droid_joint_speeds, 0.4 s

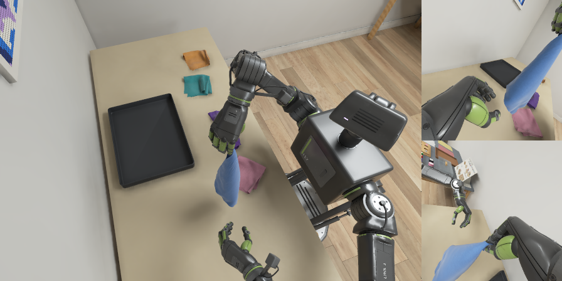R joints 129 26 -73 76 106 -86 17, 452 -39 1213, 11 8 -99, 70 71 14, 0, tips 13 39 125, 21 50 125, 4 46 125, -12 47 122, -28 49 109. L joints 94 57 -80 91 141 -58 14, 474 130 1001, -44 -71 -55, -85 53 0, 28, tips 15 -25 124, 21 -68 125, 4 -68 125, -13 -69 122, -28 -71 109. Torso joints 258. Base. Camera 618 275 1835, -18 -49 -85, -94 33 0

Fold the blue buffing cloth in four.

[-0.18, 0.02, 0.20, -0.09, 0.21, -0.04, -0.64, 1.00, 0.000, 0.000, 0.000, 0.000, 0.000, 0.000, 0.000, 0.000, 0.000, 0.000, 0.000, 0.000, 0.000, 0.000, 0.000, -0.02, -0.10, 0.03, -0.13, -0.01, -0.15, -0.11, 0.71, 0.000, 0.000, 0.000, 0.000, 0.000, 0.000, 0.000, 0.000, 0.000, 0.000, 0.000, 0.000, 0.000, 0.000, 0.000, 0.001, 0.000, 0.000, 0.000]
